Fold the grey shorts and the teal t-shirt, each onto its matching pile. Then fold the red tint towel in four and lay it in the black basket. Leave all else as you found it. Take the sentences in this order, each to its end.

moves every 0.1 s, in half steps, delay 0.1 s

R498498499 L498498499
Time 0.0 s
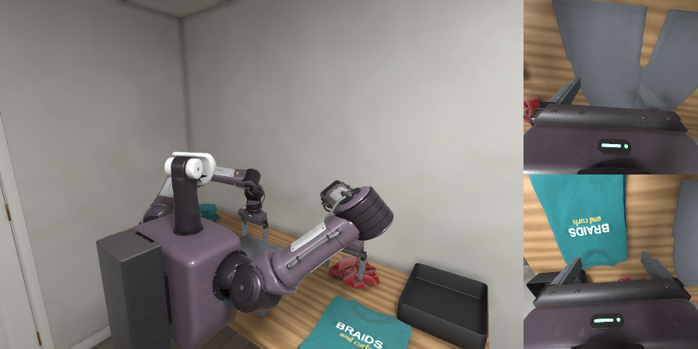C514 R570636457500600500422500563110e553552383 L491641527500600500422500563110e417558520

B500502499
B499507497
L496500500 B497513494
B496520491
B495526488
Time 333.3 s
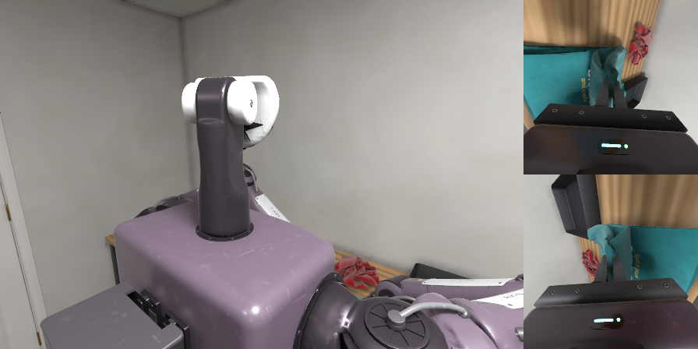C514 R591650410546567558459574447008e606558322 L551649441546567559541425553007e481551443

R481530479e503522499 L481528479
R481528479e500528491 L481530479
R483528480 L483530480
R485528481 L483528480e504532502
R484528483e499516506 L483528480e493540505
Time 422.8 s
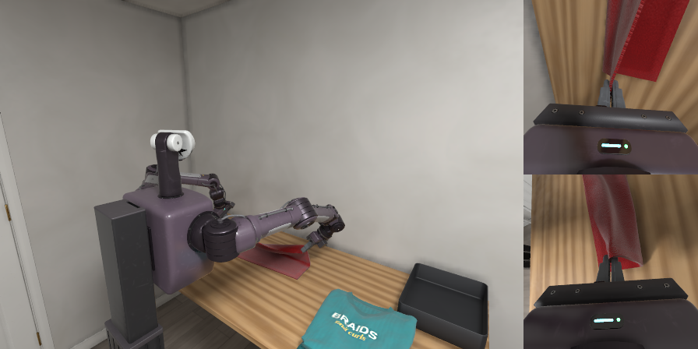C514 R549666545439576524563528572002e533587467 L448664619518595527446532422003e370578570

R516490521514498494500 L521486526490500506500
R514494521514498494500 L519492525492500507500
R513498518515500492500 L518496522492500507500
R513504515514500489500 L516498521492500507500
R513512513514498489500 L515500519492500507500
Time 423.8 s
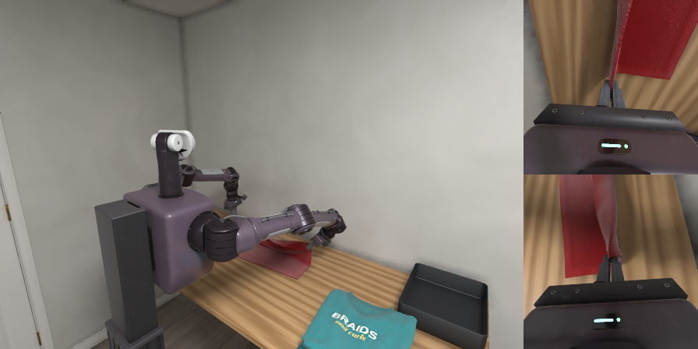C514 R557669557450576541563500578002e532593469 L458662633507599510444512418003e406579570

R497498496504500497500
L496498496
hold
R496498496
hold
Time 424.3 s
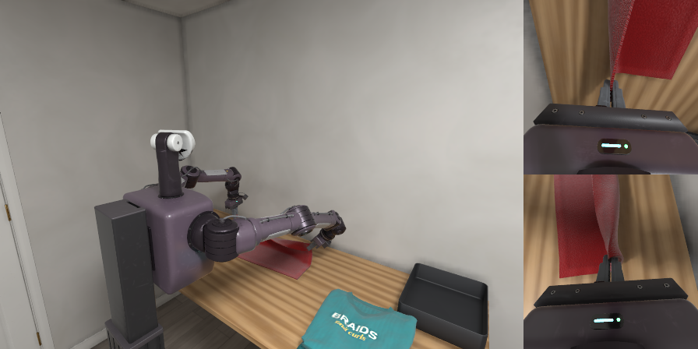C514 R558671558452576543563495578002e532594468 L459662634506599510444511418003e409580569

hold
L495498493
L492498489
R497496496
hold
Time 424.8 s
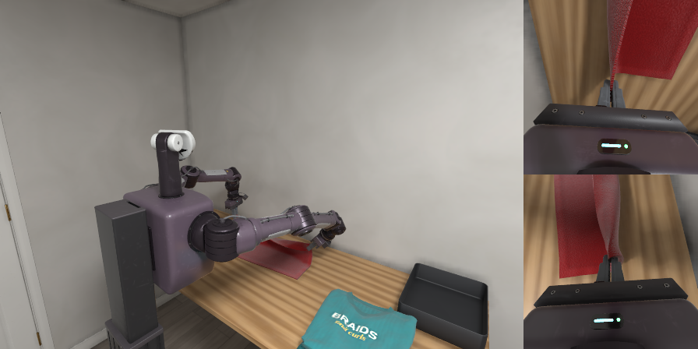C514 R558671558452576543563495578002e532594468 L459663634506599510443511418003e408580569

hold
hold
hold
hold
hold
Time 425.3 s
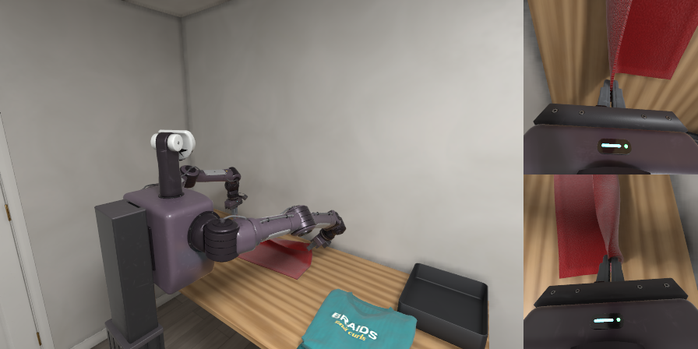C514 R558671558452576543563496578002e532594469 L458663634506599509444511418003e408580569

hold
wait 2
R494496490499500502500 L492498489
R491494487496500503500 L487498482501500498500
R487492480493500505500 L481494475503500495500
R483488476489502508500 L479492471504500496500
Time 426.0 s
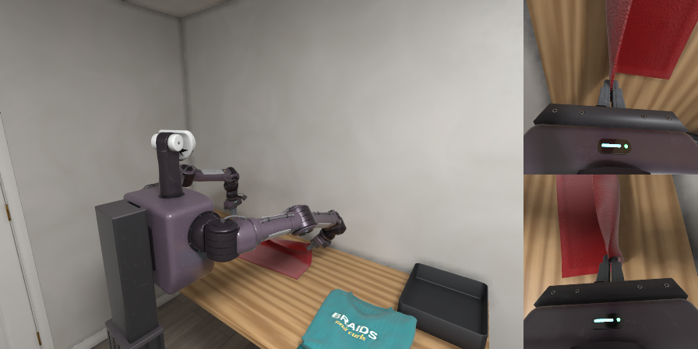C514 R557670557450576542563499578002e532593468 L457662632507599511444513418003e403579570

R483488476489502508500 L479494471504500496500
R483494476489500508500 L481496470505500494500
R485498477487500507500 L482498469507500495500
R484498479488502505500 L481502470507500495500
R484502479488502505500 L481506470507500495500
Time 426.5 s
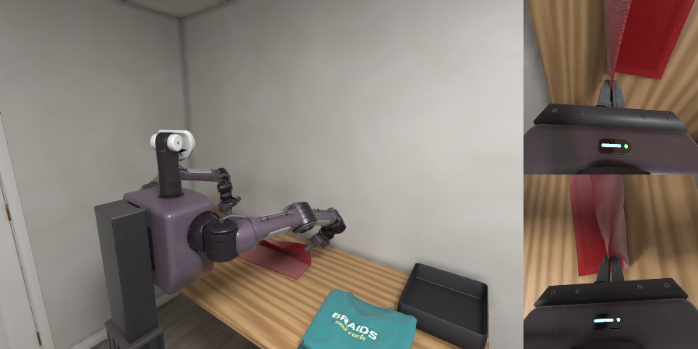C514 R554669552446577534563512576002e533591468 L452662624512598517444520419003e385577572

R485506477487500504500 L479508470507500495500
R485506477487500504500 L479512470508500493500
R484506479488502505500 L480516472508500493500
R484510479489502504500 L482518473510502494500
R487512478491502504500 L484518474511500492500
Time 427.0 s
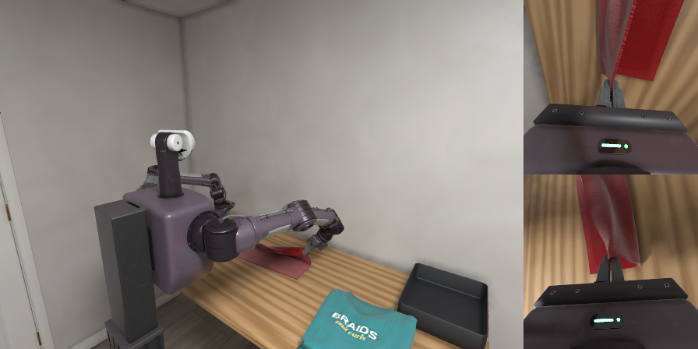C514 R550671547443578526564522574002e533589468 L447665618517596523446529421003e370579570

R488514479491502504500 L484518474511500492500
R487518478491502504500 L484520474511500492500
R485518481492500503500 L485524477511500492500
R489518481492502503500 L486524479511500492500
R490516484492502503500 L488524483511500492500
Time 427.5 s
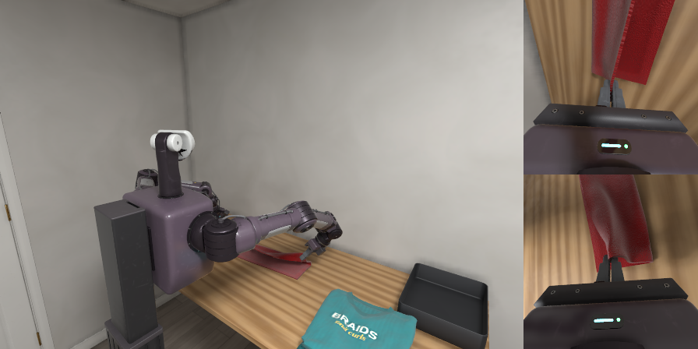C514 R547676542441578520564531571002e533590468 L442672611524591534448541425003e359584567

R492516485494500504500e489524513 L490524484510500494500
R493514487496500503500e489524513 L492522485510500494500
R493512487e493520510 L493522487507500495500
R492512489496502503500e494518508 L494522490507500495500
R495512488e494518508 L494522490509500496500
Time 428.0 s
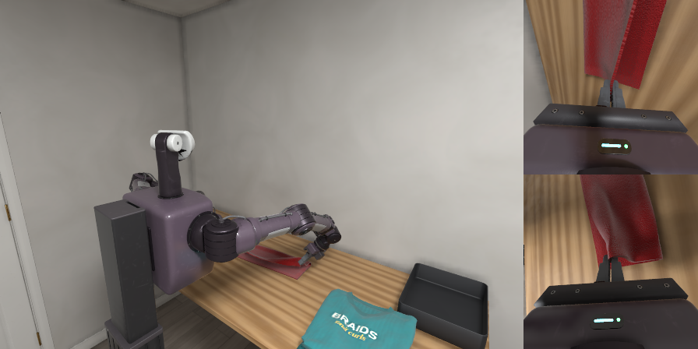C514 R545680540439578517564535569002e532593469 L440678608528587540451549428003e352587564

R495512488498500504500e496518504 L495522488509500496500
R494510490498500504500e495518506 L494522490507500495500
R494508490e494516508 L496518491505500494500
R495506493 L496512494504500496500
L498504495
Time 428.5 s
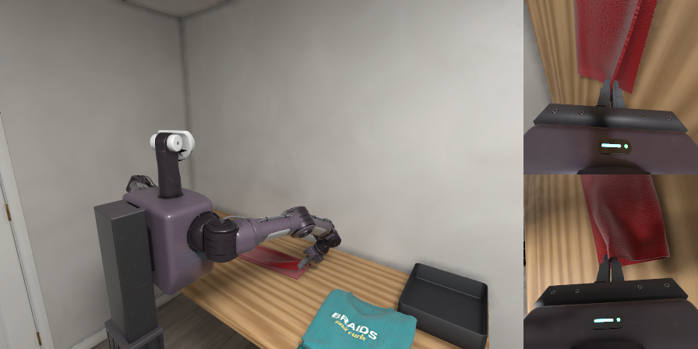C514 R544684538437577515563538568002e532595469 L438685605532583546453556432003e349590563

hold
hold
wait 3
R500498496 L502498501
L505498503
hold
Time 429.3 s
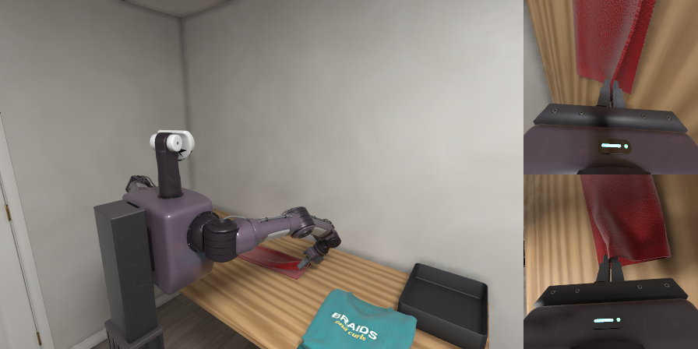C514 R544684538437577515563538568002e532596469 L438686605533582546453557432003e349590563

hold
hold
R496496494496502503500 L496498494503500499500
R496496491494502504500 L494500490505500498500
R490498488494502504500 L493502487505500498500
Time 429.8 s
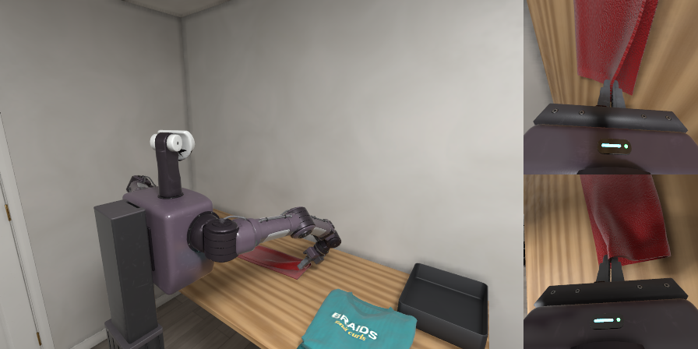C514 R544684538437576515563539567002e531596469 L439686606533582547454557432003e350590563

R489498486493502505500 L491504487506500496500
R490498484492502507500 L493502487506500496500
R489498486495502506510 L496500491504500497510
R492498489 L497498496
R494498490499500502520 L500496500503500499520
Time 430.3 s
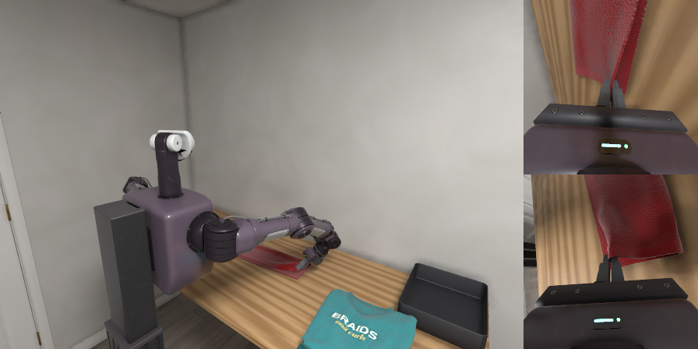C514 R542684535434574511562546563002e531597469 L437687603535579550455561435003e347591561

R492498489 L502494501
R495498488500500500520 L502494501500500500523
R495496488 L501490498
R496494487 L498488495
R496488485 L492486489
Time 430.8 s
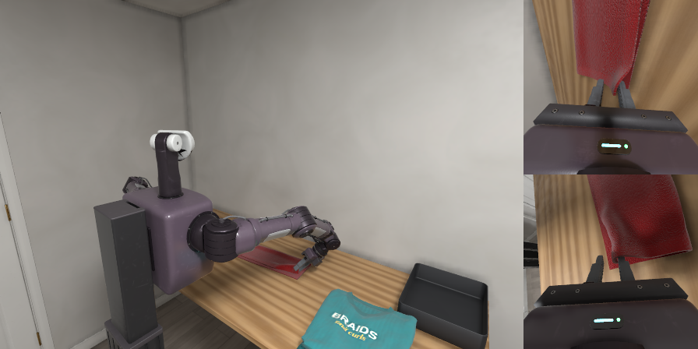C514 R540684533433574511562546563026e533595467 L437686604535579551455562435026e346591561

R500482482 L490482484
R504478479 L487480480
R508478479 L486478479
R513476482 L486476479
R517474488 L487474480
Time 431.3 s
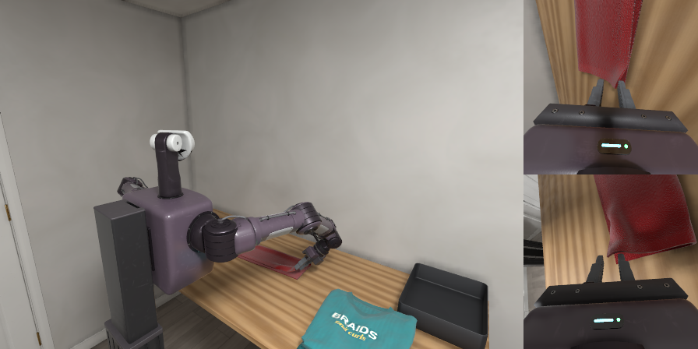C514 R541680529433574511562546563026e536589463 L435681600535579551455562435026e341591557

R522470491 L486470479
R526468493 L484466479
R521474493 L487472480
R514482494 L492480485
R508490497
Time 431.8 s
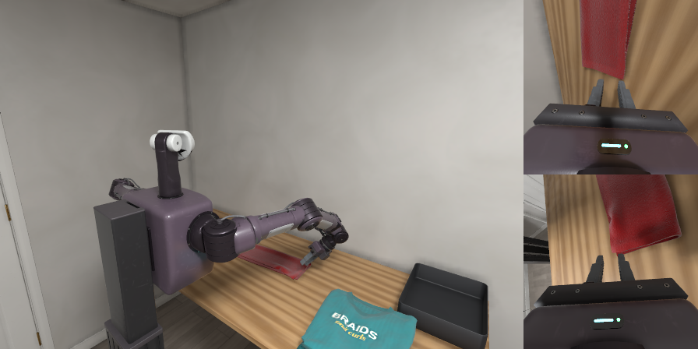C514 R547672527433574511562547563026e536586462 L431674595535579551455562435026e334591552

L499496497
hold
hold
hold
hold
hold
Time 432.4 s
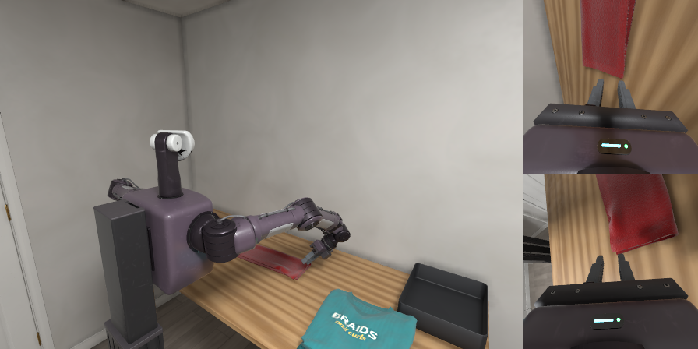C514 R548671527433574511562547563026e536586463 L430672594535579551455562435026e334591551

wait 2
R496498498496508498503 L496494494497500496500
R494498499493516496506 L496488491493500492500
R490496497490522493500 L493480487488498487500
R487496498488528492511 L492474485484496483500
R487494500487530491500 L492472485482496482500
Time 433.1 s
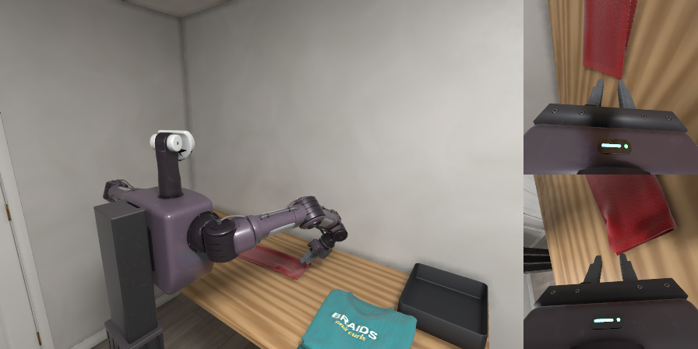C514 R547671528438577515572547551037e537583460 L429670592540579546460560431026e330592547

R488496501487530491504 L494474486482498482500
R488496501487532491500 L494474486483498485500
R489496499487532491504e510504471 L495474484483496485500
R489496499487530491500 L495472484482496482500
R489498499487530491505 L492474485482498482503
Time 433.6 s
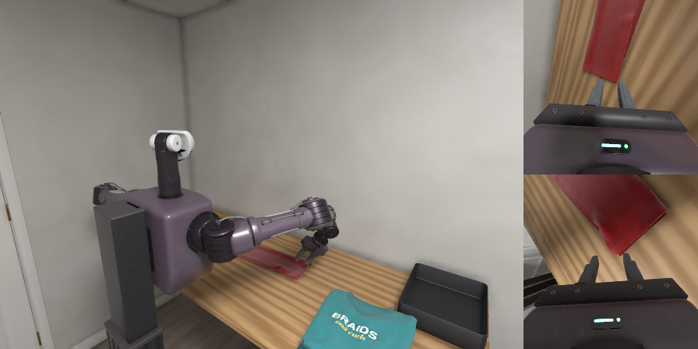C514 R544670529451584521587545521045e542580449 L428663588552578534472553420026e323594538

R488494501487530491500 L492474485484498483500
R487496498487530491504 L494472486484496483500
R489496499487530491500 L494472486481496484500
R489496499487530491504 L494472486481498484500e492514480
R489496499487530491500 L494472486482498482500
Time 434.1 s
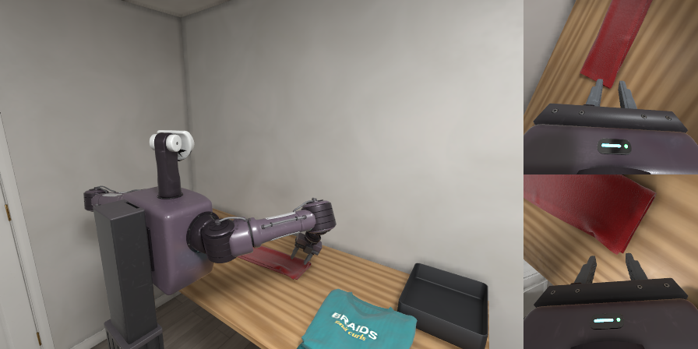C514 R541669529465591522592538489058e543580444 L426655585564574523483542411029e319596529

R487496498487532491505 L492472485484496483500
R488496496487532491500 L492472485484496483500
R490496497487530491504 L492472485482498482500
R488496496486530493500 L494472486482498482500
R487496498486530493504 L494472486483496485500
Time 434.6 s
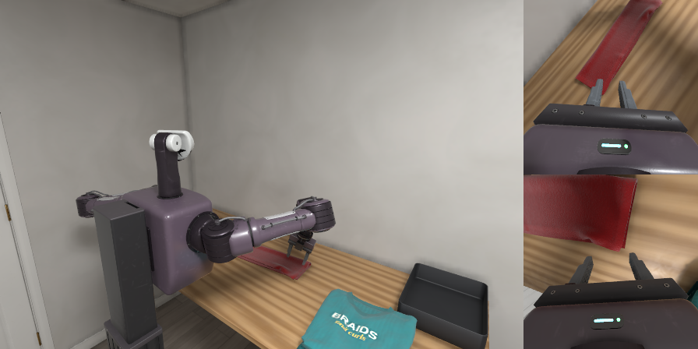C514 R538669529480596518586526457067e543579444 L424648581575564513492529405029e316599521

R487496498487530491500 L494470486483496485500
R488496496487530491504 L492470485482498482500e496514480
R488494496487530491500 L491470487482496482500e498520481
R489494495487532491505 L494470486484496483500
R489494495487532491500 L494470486484498483500
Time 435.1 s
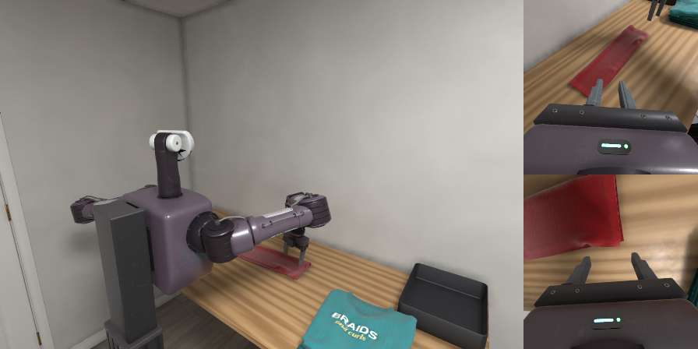C514 R534668529492599509571512431080e541578450 L422640578585553506499513401029e315603514

R489496495487530491500e481486538 L494472486484498483500
R491496496488524492500e480480535 L495476488487498487500
R493496496492516494500e485486526 L496482491489498490500
R497498496496508498500e492492512 L496490494
R499500497500502500503
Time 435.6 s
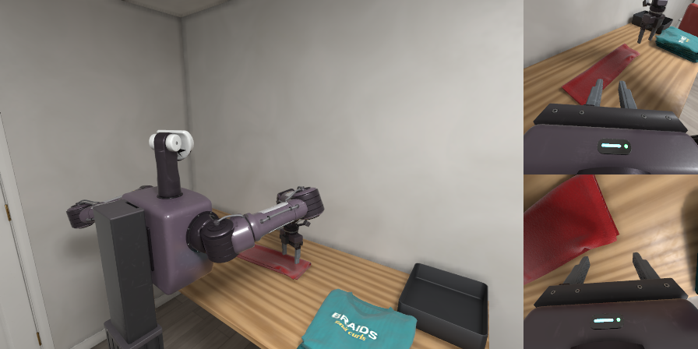C514 R532667528501600500554500416080e537574458 L420634576591542502502500400029e314606509

hold
hold
hold
R499498497500500500503
R499498497500500500503
R500498496500500500503
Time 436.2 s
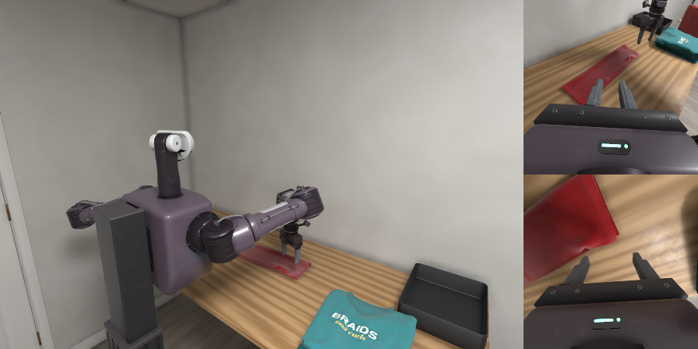C514 R532667528500600500554500416080e537574458 L420634575591542502502500400029e314606509

R502498496500500500503
hold
R499500497
hold
hold
hold
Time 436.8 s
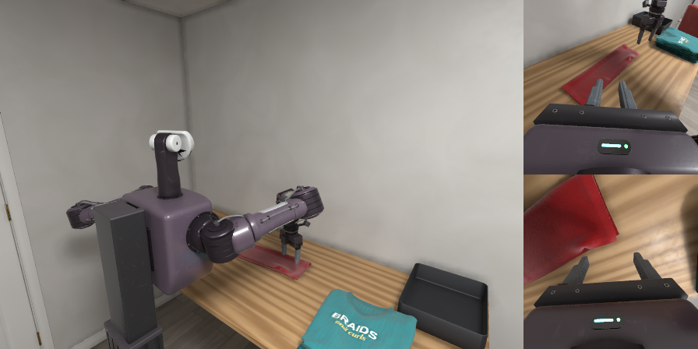C514 R532667528501600500554499416083e537574458 L420634575591542502502500400029e314606509

hold
hold
R504500497
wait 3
B501500504
B503501516
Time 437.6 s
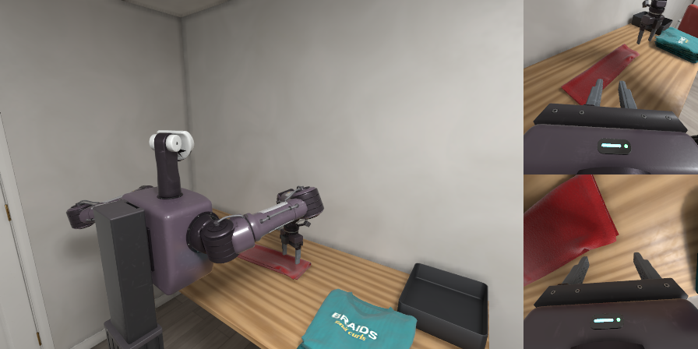C514 R533667528500600500554499416083e537574458 L420634575591542502502500400029e314606509

B507502532
B510503547
B512504558
B514505564
B514505566
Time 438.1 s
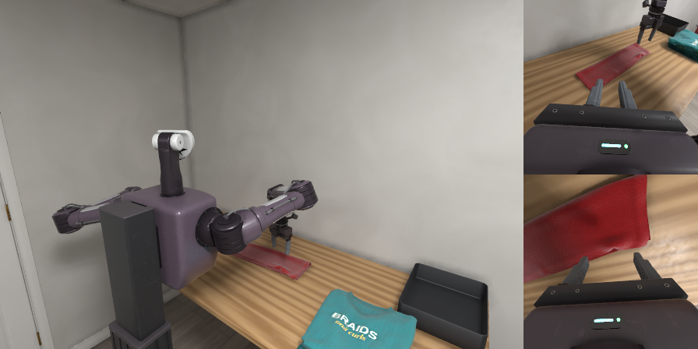C514 R520667551500600500567500426083e536574479 L401634579589542517518500402029e308606498

B514505564
B512505557
B509504546
B506502531
B503500515
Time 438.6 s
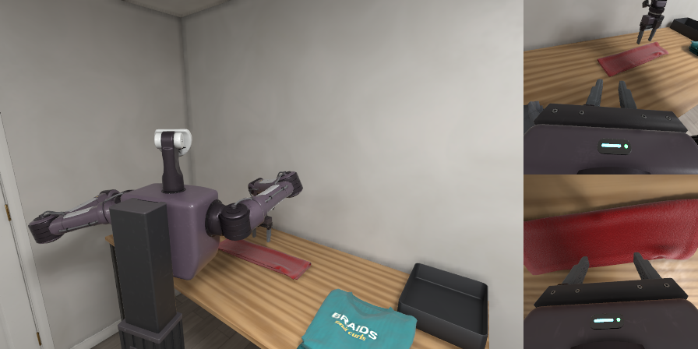C514 R498667576501600500581499441083e528574512 L377634579584542534538500407029e302606479

hold
hold
hold
hold
R500510500
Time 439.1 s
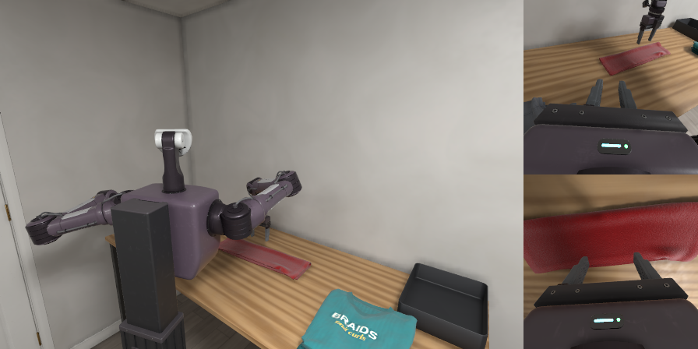C514 R496667578501600500582500443083e527574515 L374634578583542537540500408029e302606476

R502524501
R502538501
R502548501
R500552500
R501548503
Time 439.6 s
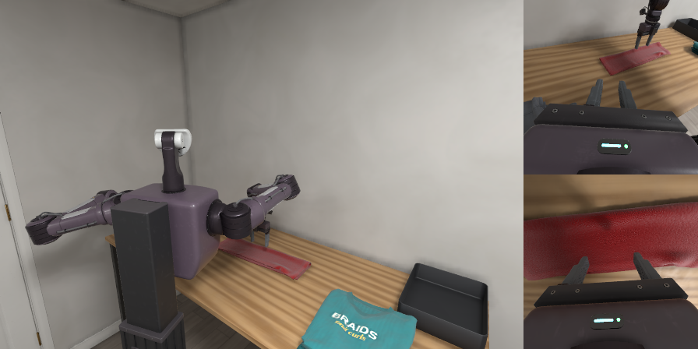C514 R496677579500600500582499443083e526578517 L374634579583542537540500409029e302606477

R500542500
R501536498
R501530498
R501524498
R501518498
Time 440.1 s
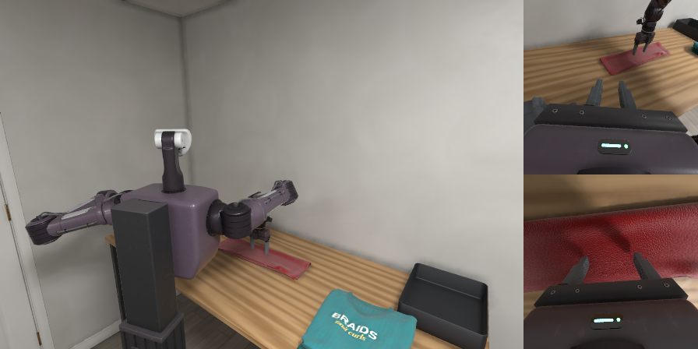C514 R496687580501600500582499443083e524585519 L374634579583542537540500409029e302606477

R501512498
R501506498
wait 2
R502498496
hold
R501500498
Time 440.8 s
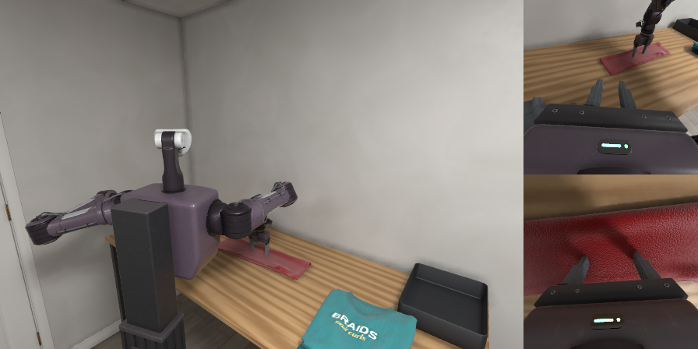C514 R496690580501600500582499443083e524587519 L374634579583542537540500409029e302606477

R501504498
hold
R502502496
R502502496500500500497
R502504496500500500509
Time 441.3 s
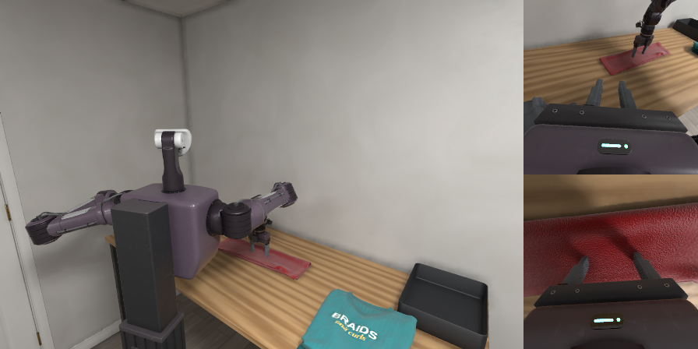C514 R496691580501600500582500443083e523587519 L374634579583542537540500409029e302606477

hold
R502504496
hold
R499504497
hold
R502506496499500502492
hold
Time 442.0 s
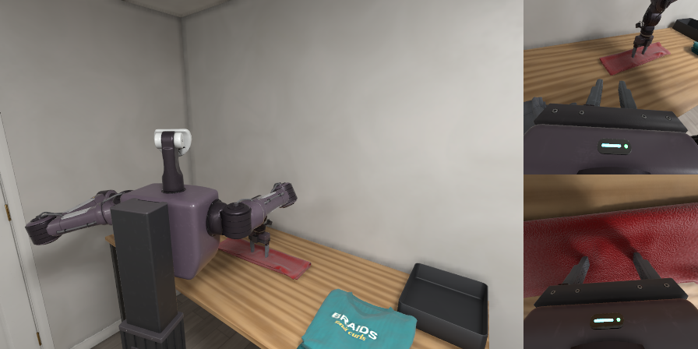C514 R496691580500600500582500443082e523588520 L374634579583542537540500408029e302606477

R502504496500500500500
hold
hold
R500506496
R500506496500500500493
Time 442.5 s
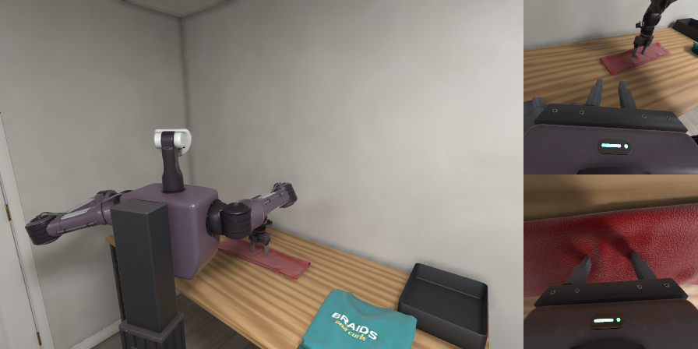C514 R496691580500600500582500443074e523588520 L374634579583542537540500409029e302606477

hold
R502504496500500500497
hold
R502506496500500500495
hold
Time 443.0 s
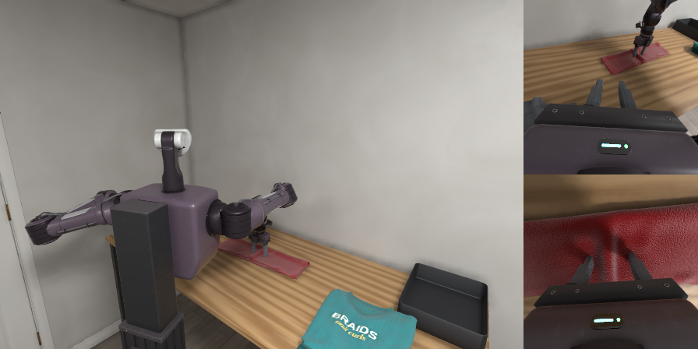C514 R496691580500600500582500443065e523588520 L374634579583542537540500409029e302606477

R502506496500500500497
hold
R502506496500500500494
hold
R502504496500500500493
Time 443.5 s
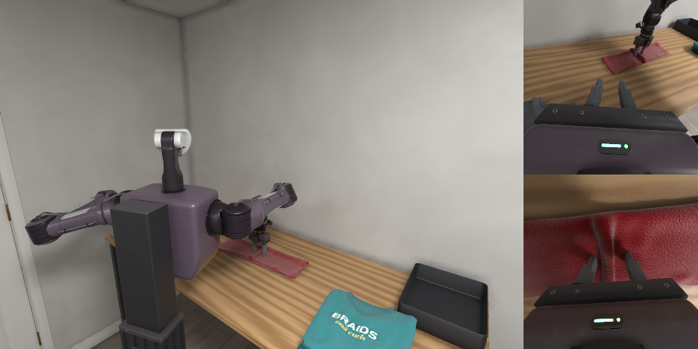C514 R496691580500600500582500443052e523588519 L374634579583542537540500409029e302606477

R502506496
R500506496500500500497
hold
R502506496500500500494
hold
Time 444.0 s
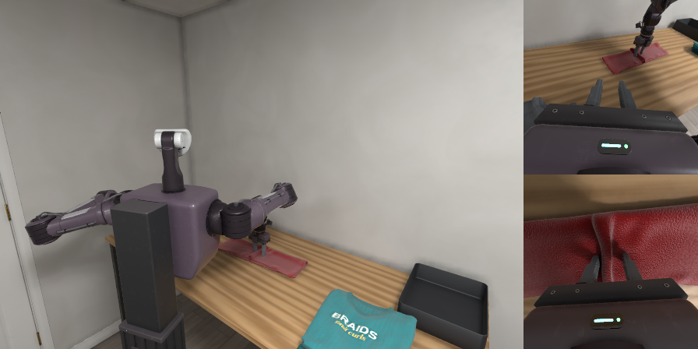C514 R496691580500600500582500443037e524588519 L374634579583542537540500408029e302606477

R502506496500500500492
hold
R503506495497500501492
hold
R503506495500500500490
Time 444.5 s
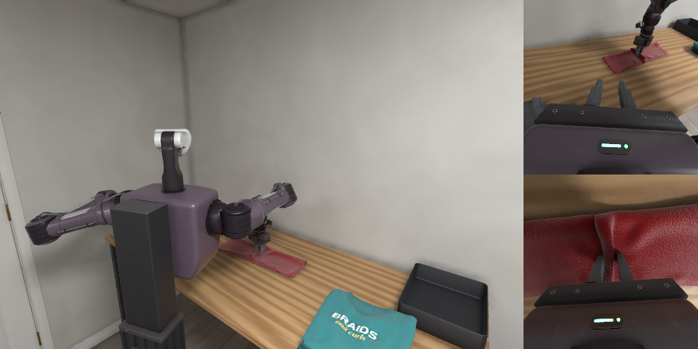C514 R496691580500600500582500443023e523588520 L374634579583542537540500409029e302606477

R503506495500500500490
R503506495500500500492
R503506495498500499492
R503506495498500499492
hold
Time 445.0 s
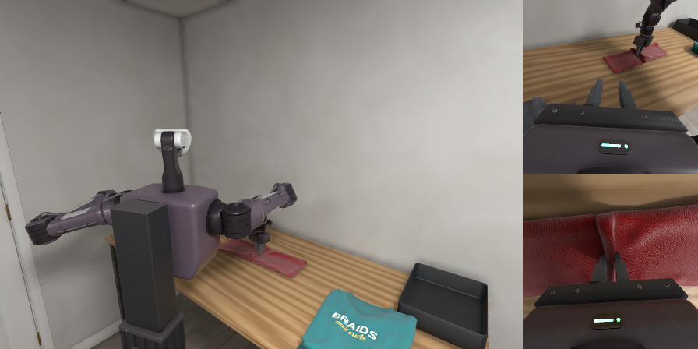C514 R495691580500600500582500443015e523588520 L374634579583542537540500409029e302606477

R504504493500500500495
R504504493500500500495
hold
hold
hold
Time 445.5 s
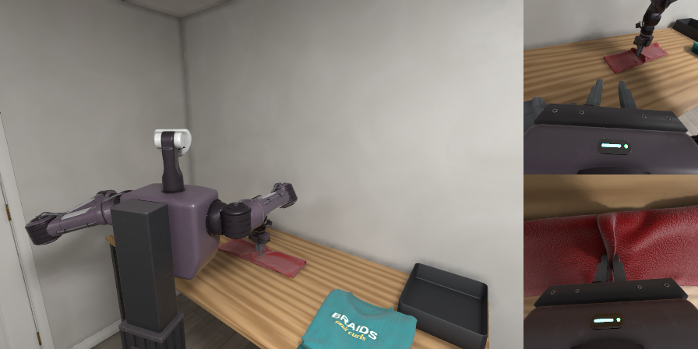C514 R496691580500600500582500443008e524588519 L374634579583542537540500409029e302606477

R503506495
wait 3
R503504495
hold
hold
R503496495
R503484495
R502470496
R501458498
R499452497
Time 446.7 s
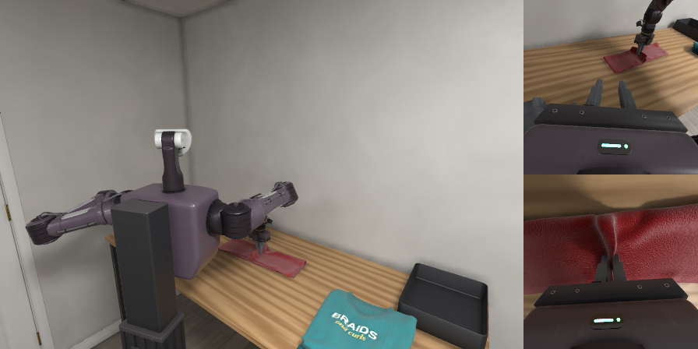C514 R496688580500600500582500443008e524586519 L374634579583542537540500408029e302606477

R499452497
R501454498
R501454498
R501454498
R502456496 L502498496
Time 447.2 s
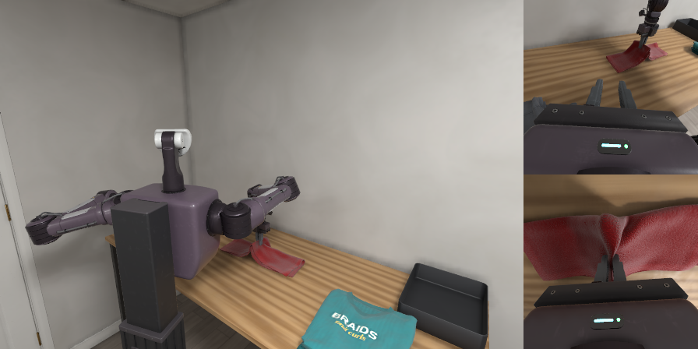C514 R496675580500600500582500443008e526580517 L374634579583542537540500409029e302606477

R502464496
R501474498
R501486498
hold
hold
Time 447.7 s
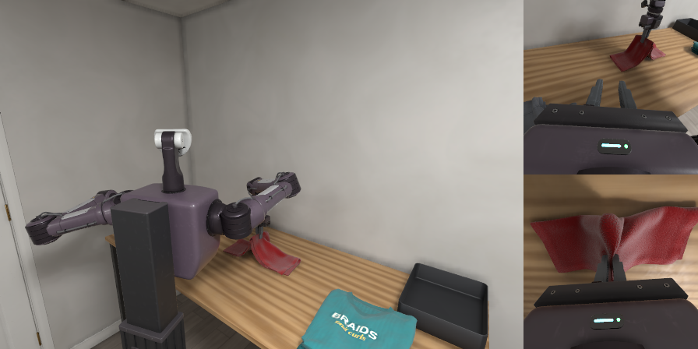C514 R496667580500600500582500443008e526576516 L374634579583542537540500409029e302606476

hold
hold
R502486496e493480501
R502470496e489464499
R499450497e490466497
R499438497e487458494
